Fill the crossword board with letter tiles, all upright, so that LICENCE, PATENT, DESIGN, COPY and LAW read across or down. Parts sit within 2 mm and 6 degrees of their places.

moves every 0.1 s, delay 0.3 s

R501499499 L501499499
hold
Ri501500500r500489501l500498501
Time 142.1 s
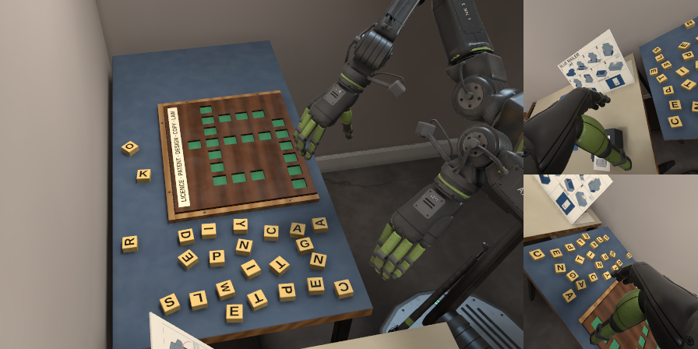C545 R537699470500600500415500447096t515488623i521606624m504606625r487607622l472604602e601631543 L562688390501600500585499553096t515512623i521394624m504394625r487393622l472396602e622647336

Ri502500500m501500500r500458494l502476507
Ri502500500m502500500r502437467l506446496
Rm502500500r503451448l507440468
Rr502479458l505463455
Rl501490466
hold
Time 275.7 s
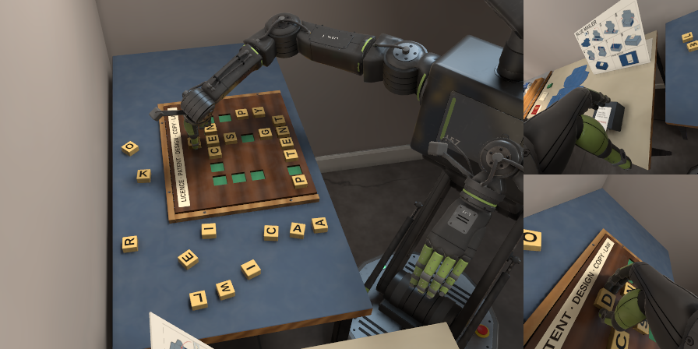C545 R454745526500600502481499598036t515522624i524573625m506573625r490543556l478541551e516678549 L578700390500600500567500574096t515512623i521394624m504394625r487393622l472396602e653656357

R507493441500477500500l501500504
R508497433500475500500r500500502l501500504
R509498431500474500500
R509499430500473500500r500500502e487504468
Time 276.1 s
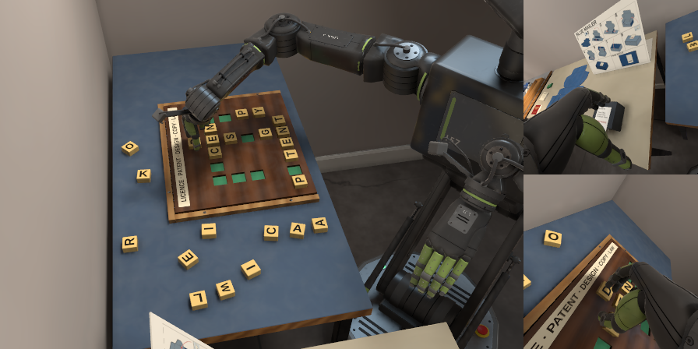C545 R456738514500600501466499594043t515518624i524576625m506576625r490541562l478540556e514677547 L578699390500600500567500574096t515512623i521394624m504394625r487393622l472396602e653656357

R509498432500474501500r500500502e488500467
R509498432499474501500e489501464
R509498431499474500500r500499501
R509498432500474500500
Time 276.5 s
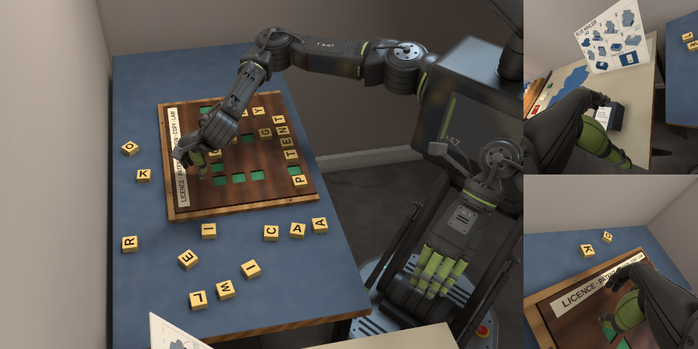C545 R459738485500600502433499574043t515518624i524576625m506576625r490541564l479539560e509680534 L578699390500600500567500574096t515512623i521394624m504394625r487393622l472396602e653656357

R509499431500473500500
R508499431500474500500
R509499431499474500500
R509501431499473500500e502501456
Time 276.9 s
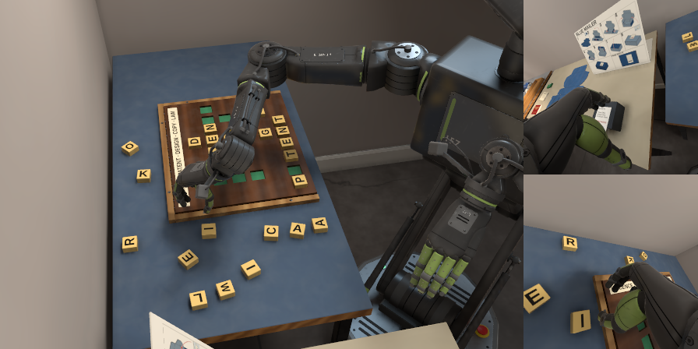C545 R462738455500600502410499543043t515518624i524576625m506576625r490540566l479539560e505681518 L578699390500600500567500574096t515512623i521394624m504394625r487393622l472396602e653656357

R508504434499474500500e505502458
R507506440499477501500e507504460
R506508450499481501500e508505465
R504507470499488500500
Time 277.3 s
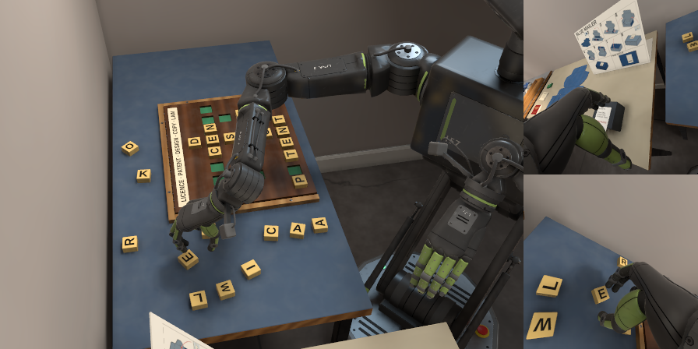C545 R466739421500600502400500499043t515518624i524576625m506576625r490540566l479539560e505682494 L578699390500600500567500574096t515512623i521394624m504394625r487393622l472396602e653656357

R502505487499495500500
R500503498
hold
R501499501500500500500
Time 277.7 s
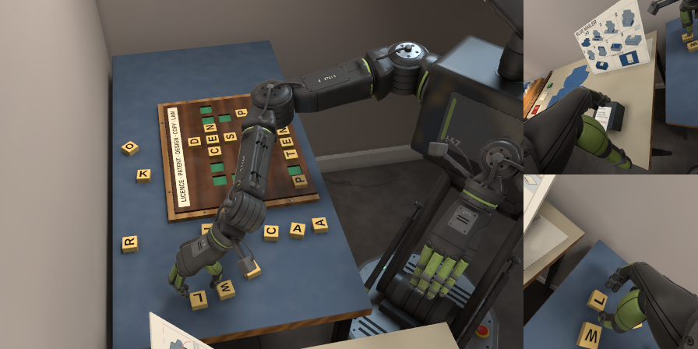C545 R468742403500600502403500476043t515518624i524576625m506576625r490540566l479539560e508684484 L579700390500600500567500574096t515512623i521394624m504394625r487393622l472396602e653656357

hold
hold
hold
hold
R501499501
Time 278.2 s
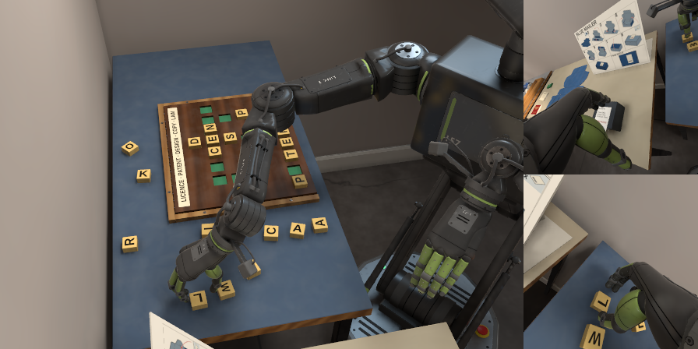C545 R468743403500600502403500475043t515518624i524576625m506576625r490540566l479539560e508684484 L578699390500600500567500574096t515512623i521394624m504394625r487393622l472396602e653656357

hold
R501500501
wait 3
R498503502
R496508502
R496512502
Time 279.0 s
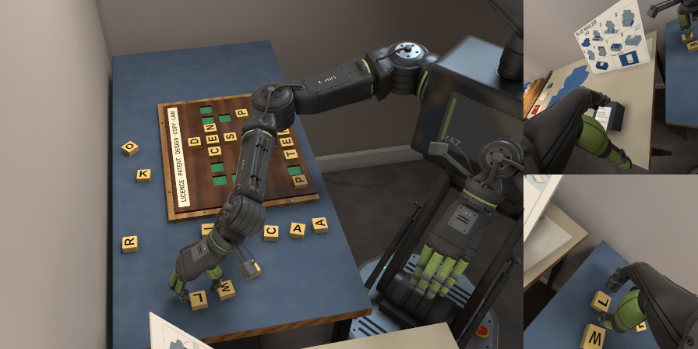C545 R468743403500600501403500475043t515518624i524576625m506576625r490540566l479539560e508684484 L578700390500600500567500574096t515512623i521394624m504394625r487393622l472396602e653656357

R498512501t500505500i500494500m500494500
R500509501t501501500i500499500m500499500
R501506500t501507499i500497499m500497499r500500499l500500499
R501503500t500504500i500495500m500495500r499500500l500499500
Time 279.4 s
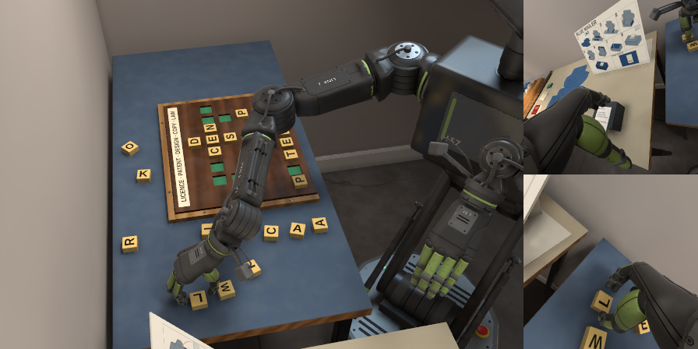C545 R466748403500600502403500475043t515518624i524576625m506576625r490540566l479539560e508686484 L578700390500600500567500574096t515512623i521394624m504394625r487393622l472396602e653656357

R501501500i500496500m500496500
Rt500497501i500500501m500496501r500500501
Rt500504499i500500499m500499499l500500499
Rt501512498i499496499m500497499r500501498l501500498
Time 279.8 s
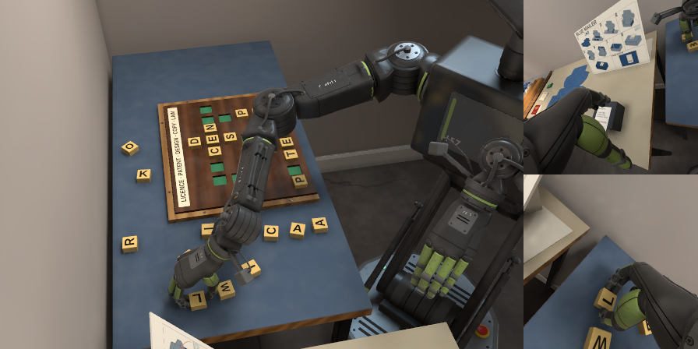C545 R466750403500600501403500475032t515523624i524570625m506570625r490540566l479539560e508688483 L579700390500600500567500574096t515512623i521394624m504394625r487393622l472396602e653656357

Rt501518495i499493498m500495497r500500497l501500497
R501497501t501515496m500494498r500500497
R501485501t501515496i499491498m500492497r500500497l501500497
R501471501r500500497
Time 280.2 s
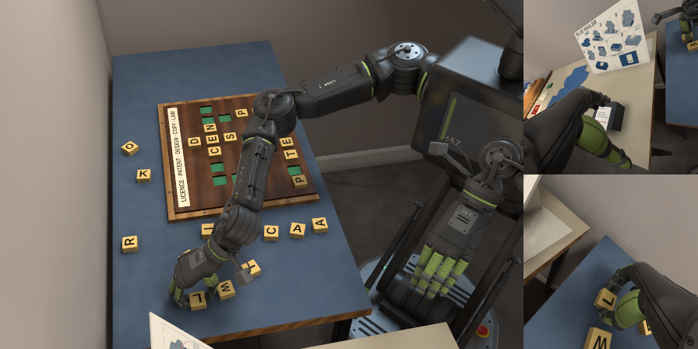C545 R466751403500600502403500475030t515525624i523570625m506570625r490540564l479539558e508688483 L578700390500600500567500574096t515512623i521394624m504394625r487393622l472396602e653656357

R502465505500502500500r500500497l500500498
R503469512500506500500m499492498r500500497l500500498e496486509
R503479528500515500500e495488517
R504491544500523500500r500501497l500501498e494494524
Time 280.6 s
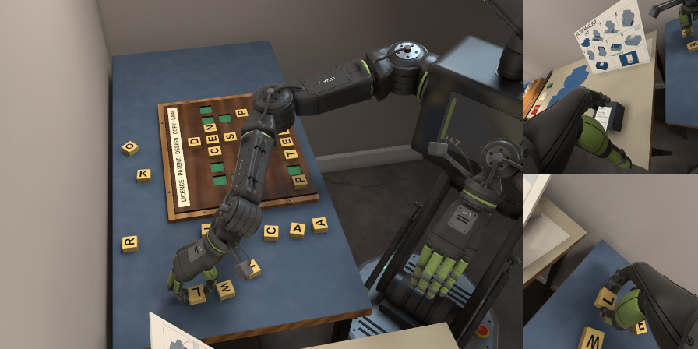C545 R466743404500600501403500476029t515526624i523570625m507570625r490540561l480539555e508685484 L578700390500600500567500574096t515512623i521394624m504394625r487393622l472396602e653656357

R505497557500529500500e494499530
R506500564500533500500e495501533
R506499567500535500500r499501499l500501499
R506499566501535499500
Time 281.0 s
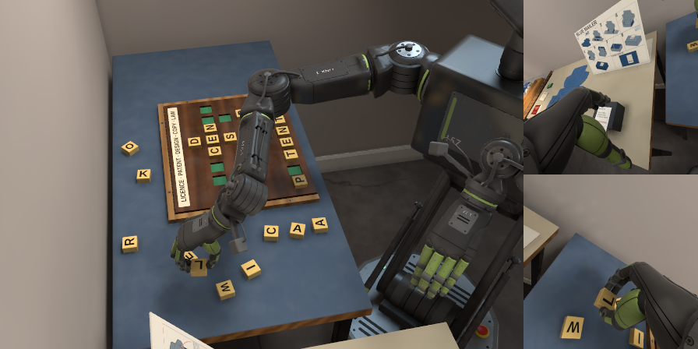C545 R467736417500600501400499501029t515526624i523570625m506569625r490540558l479539553e505681492 L579700390500600500567500574096t515512623i521394624m504394625r487393622l472396602e653656357

R506499565501535499500
R507500566501535500500r500502499l500501499
R507500566501535500500e504500535
R507501567500535500500e506499537
